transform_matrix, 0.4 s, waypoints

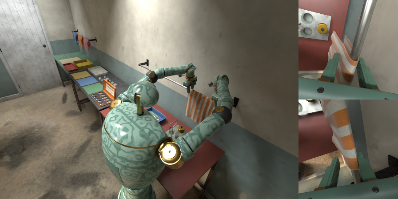R 631 -157 470, 29 -1 -96, 96 -2 29, 36. L 638 92 471, 29 0 -96, 96 -3 29, 36. Base. Camera -332 -506 1084, 55 63 -55, 76 -65 2
right matrix: 0.028 0.956 0.292 0.631 1.000 -0.025 -0.014 -0.157 -0.006 0.292 -0.956 0.470; gripper: 0.036
left matrix: 0.028 0.956 0.292 0.638 1.000 -0.030 0.003 0.092 0.012 0.292 -0.956 0.471; gripper: 0.036
base: 0.000 0.000 0.000

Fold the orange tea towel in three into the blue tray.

right matrix: 0.024 0.957 0.290 0.628 1.000 -0.022 -0.013 -0.156 -0.006 0.291 -0.957 0.470; gripper: 0.035
left matrix: 0.027 0.957 0.290 0.635 1.000 -0.029 0.003 0.092 0.011 0.290 -0.957 0.471; gripper: 0.035
